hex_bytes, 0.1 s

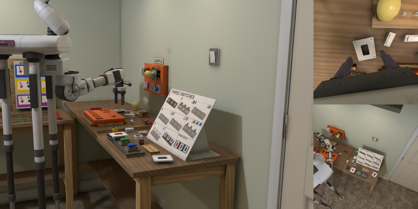R -274 424 2511, 0 100 -1, 61 -1 -79, 81. Base. Camera 1348, 0 17 99, 100 -1 0

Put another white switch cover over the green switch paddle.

8087F48747FF7FF81B442800800800
